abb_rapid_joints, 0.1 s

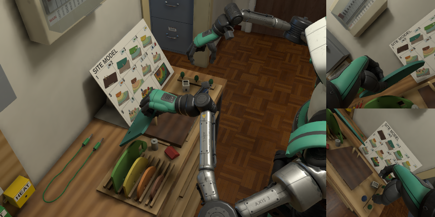R joints 74 61 -48 113 71 -81 25, 523 -213 215, -1 0 -100, 94 35 -1, 60, tips 15 9 124, 24 84 126, 6 85 125, -10 40 66, -22 39 60. L joints 71 49 -61 124 12 -79 67, 584 137 233, 57 4 -82, -82 -3 -58, 2, tips 15 -22 126, 20 -39 110, 5 -39 109, -10 -40 108, -20 -39 93. Torso joints 232. Base. Camera 190 780 973, 33 -63 -70, -90 -43 -4
T_ROB_R: MoveAbsJ [74.2,60.7,-48.0,113.1,71.2,-80.6,25.0], vmax, fine, tool0;
T_ROB_R: g_MoveTo 60.2;
T_ROB_R: Set_thumb [15.0,9.2,124.3];
T_ROB_R: Set_index [23.7,84.1,125.6];
T_ROB_R: Set_middle [5.8,84.8,125.4];
T_ROB_R: Set_ring [-9.7,39.7,65.8];
T_ROB_R: Set_little [-21.6,39.4,60.1];
T_ROB_L: MoveAbsJ [70.9,49.2,-60.6,123.9,12.4,-78.6,67.5], vmax, fine, tool0;
T_ROB_L: g_MoveTo 2.2;
T_ROB_L: Set_thumb [15.2,-21.7,126.1];
T_ROB_L: Set_index [20.0,-38.7,110.2];
T_ROB_L: Set_middle [5.4,-39.1,109.1];
T_ROB_L: Set_ring [-10.4,-40.1,108.2];
T_ROB_L: Set_little [-19.5,-38.8,93.4];
Set_torso [231.5];
Set_base [0.0,0.0,0.0];

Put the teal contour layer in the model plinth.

T_ROB_R: g_MoveTo 60.3;
T_ROB_R: Set_thumb [14.3,9.2,124.3];
T_ROB_R: Set_index [23.8,84.3,125.6];
T_ROB_R: Set_middle [5.8,84.6,125.3];
T_ROB_R: Set_ring [-9.8,39.7,65.7];
T_ROB_R: Set_little [-21.4,39.5,60.0];
T_ROB_L: MoveAbsJ [67.9,47.1,-66.7,127.8,-4.5,-80.2,75.2], vmax, fine, tool0;
T_ROB_L: g_MoveTo 0.0;
T_ROB_L: Set_thumb [16.7,-45.5,120.7];
T_ROB_L: Set_index [19.0,-29.8,102.4];
T_ROB_L: Set_middle [6.3,-32.0,102.5];
T_ROB_L: Set_ring [-10.3,-40.1,108.8];
T_ROB_L: Set_little [-19.2,-38.8,93.9];
Set_base [-0.1,0.1,0.0];
